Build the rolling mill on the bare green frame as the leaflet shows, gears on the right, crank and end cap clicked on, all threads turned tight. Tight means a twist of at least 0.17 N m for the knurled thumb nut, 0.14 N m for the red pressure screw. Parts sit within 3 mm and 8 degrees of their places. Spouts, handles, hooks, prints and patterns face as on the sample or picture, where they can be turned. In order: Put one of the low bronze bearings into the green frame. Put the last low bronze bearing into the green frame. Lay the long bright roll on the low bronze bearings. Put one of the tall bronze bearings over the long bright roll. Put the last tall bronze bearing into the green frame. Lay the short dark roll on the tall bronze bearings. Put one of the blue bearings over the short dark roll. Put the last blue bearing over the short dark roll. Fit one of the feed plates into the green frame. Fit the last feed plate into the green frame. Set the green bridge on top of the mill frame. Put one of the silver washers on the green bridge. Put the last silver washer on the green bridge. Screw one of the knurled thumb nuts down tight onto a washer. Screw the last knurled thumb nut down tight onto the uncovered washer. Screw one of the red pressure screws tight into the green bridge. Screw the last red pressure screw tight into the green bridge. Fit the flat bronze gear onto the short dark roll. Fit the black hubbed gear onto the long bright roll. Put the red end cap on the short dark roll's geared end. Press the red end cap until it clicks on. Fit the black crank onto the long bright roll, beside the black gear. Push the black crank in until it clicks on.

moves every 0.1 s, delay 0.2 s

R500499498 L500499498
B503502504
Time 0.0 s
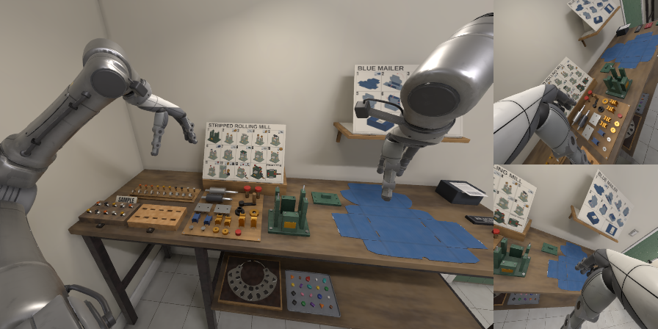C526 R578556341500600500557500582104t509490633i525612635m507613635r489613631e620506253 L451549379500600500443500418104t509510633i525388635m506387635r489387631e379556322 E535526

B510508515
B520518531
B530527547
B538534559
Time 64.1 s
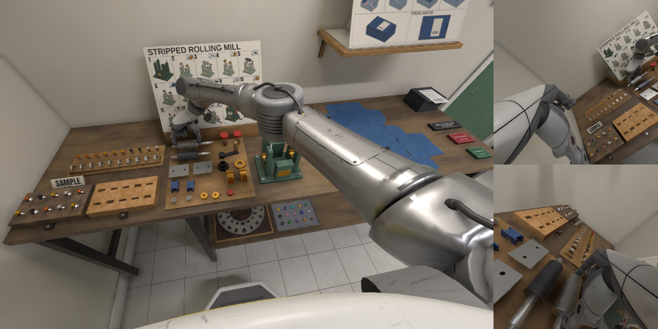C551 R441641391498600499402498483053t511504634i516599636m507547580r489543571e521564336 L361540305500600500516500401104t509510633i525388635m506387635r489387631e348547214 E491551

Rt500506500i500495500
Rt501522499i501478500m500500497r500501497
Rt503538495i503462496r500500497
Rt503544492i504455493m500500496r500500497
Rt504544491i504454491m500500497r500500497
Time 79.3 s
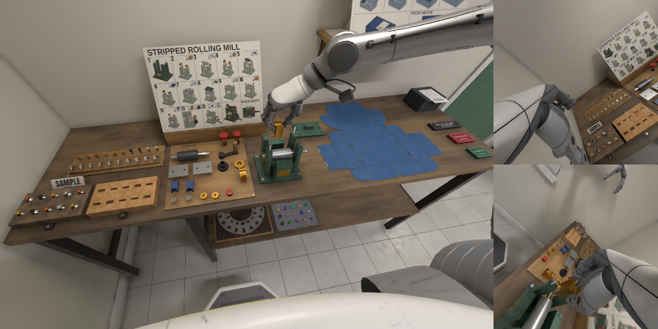C551 R529594363496598517401499484017t516535633i526569635m508569635r489547560e620513315 L360540305500600500516500401104t509510633i525388635m506387635r489387631e347547214 E491551

R531527509500500499500t501524491
R516526505t501524491
R506517501t501524491
R501507499t501524491
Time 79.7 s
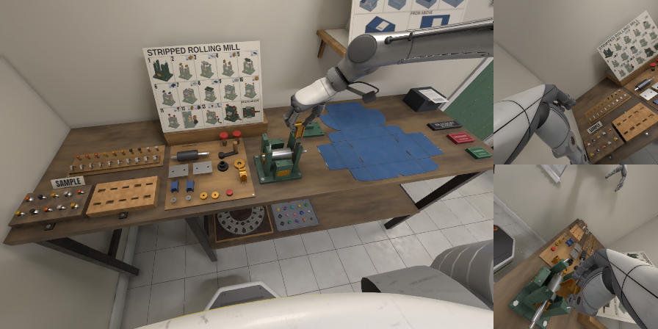C551 R544601368497599517401500483017t516535633i525569635m508569635r489547560e627518310 L360540305500600500516500401104t509510633i525388635m506387635r489387631e347547214 E491551

Rt501524491
Rt501524491
Rt501524491
R501500499t501524491
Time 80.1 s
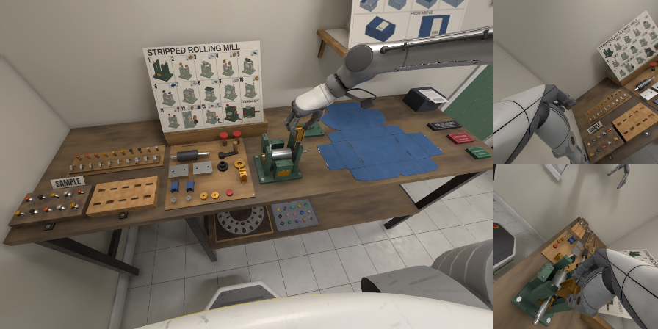C551 R545605369497599517401500483017t516535633i525569635m508569635r489547560e628520311 L360540305500600500516500401104t509510633i525388635m506387635r489387631e347547214 E491551

R502502499501499502500t501524491
R503505499t501524491
R503506499501499502500t501524491
R501508499t501524491
R501512499t501524491m498488494
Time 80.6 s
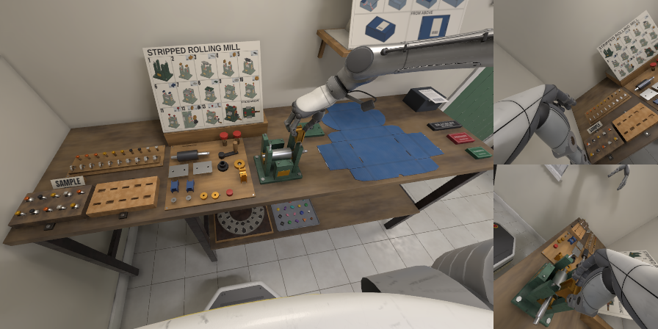C551 R545606369496598517402499482017t516535633i525569635m508569635r489547560e628521310 L360541305500600500516500401104t509510633i525388635m506387635r489387631e347547214 E491551

R501517499t501524491
R501523499t501524491e495508508
R501525499t501524491
R501525499t501524491
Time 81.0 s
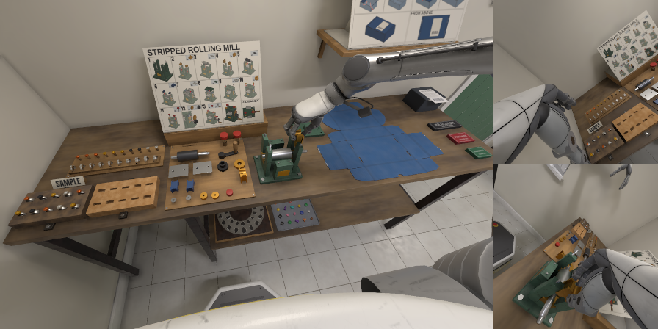C551 R546611369495598518402498481017t516535633i525569635m506568634r489547560e628524312 L360540305500600500516500401104t509510633i525388635m506387635r489387631e347547214 E491551

R501521499t501523491
R501514499t501524491
R501507499t501524491
Rt501523491m500488495
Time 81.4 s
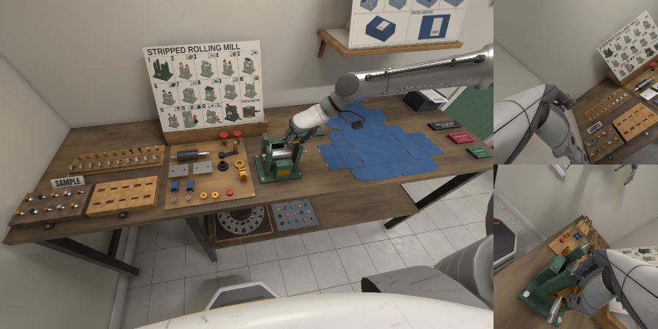C551 R546620369495598518402498482017t516535633i525569635m506568634r489547560e627528315 L360540305500600500516500401104t509510633i525388635m506387635r489387631e348547214 E491551

Rt501523491
Rt500523491
Rt500523491
R501500499t500513496i499493498m500493497
Rt500501500i500499500m500499500
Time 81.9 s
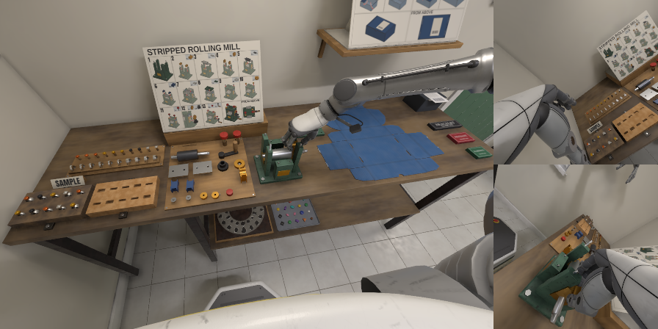C551 R546623369495598518402498482017t516535633i525569635m507569635r489547560e626529315 L360540305500600500516500401104t509510633i525388635m506387635r489387631e347547214 E491551

Rt500499500i500501500m500501500
hold
Rt500500499i500501500m500501500
Rt500499500i500501500
Rt500498500i500502500m500502500
hold
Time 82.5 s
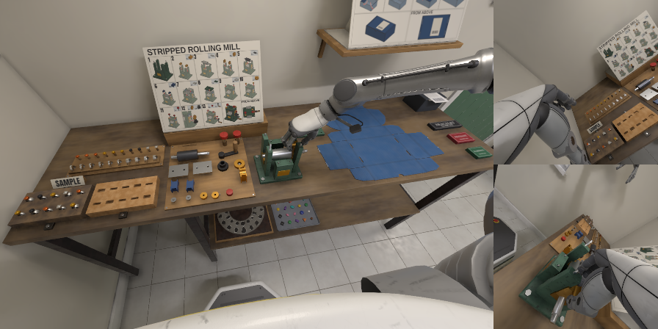C551 R546623369495598518402498482022t516533633i525571635m507571635r489547560e626529315 L360540305500600500516500401104t509510633i525388635m506387635r489387631e347547215 E491551

R500495499
R500487499m500499500
R500478499t500499500m500499500r500498503
R501471498t500498501m500501500r500499505e502487494
R499467498t499497501r500499506e500482494
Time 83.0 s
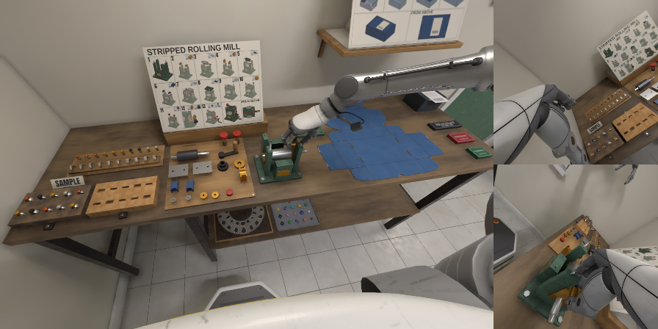C551 R545622369495598518402498482025t515531633i525573635m507572635r489547560e627528314 L360540305500600500516500401104t509510633i525388635m506387635r489387631e347547214 E491551

R493466499501500500500i500501500r500499506e499485496
R481473498503500500500r500499505e493486502
R464488496505501500500t500499500r500498504
R450499495507501501500
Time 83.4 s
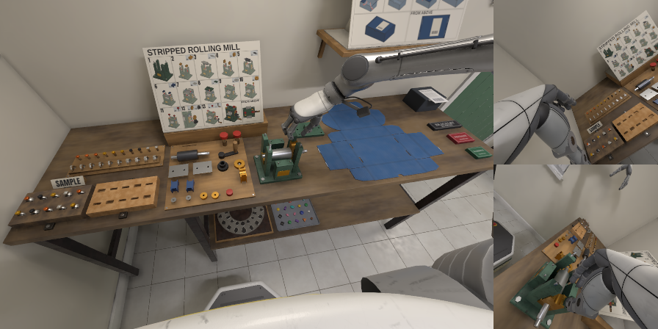C551 R543608369495598519402498482029t515528634i525573635m507573635r489545568e627522312 L360540305500600500516500401104t509510633i525388635m506387635r489387631e347547215 E491551

R444504495509500501500
R445504494509500501500
R449505492508500502500e474510524
R452508489507500502500e486535523
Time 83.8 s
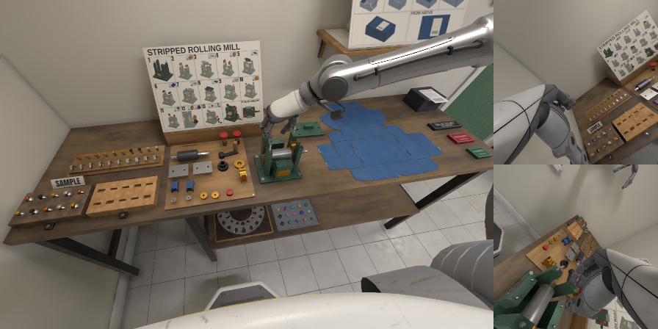C551 R524607368495596529402500483030t515528634i525574635m507573635r489543571e618517318 L360540305500600500516500401104t509510633i525388635m506387635r489387631e347547214 E491551

R456516486507500502500
R458523483508500502500
R471534477506500503500
R486542472
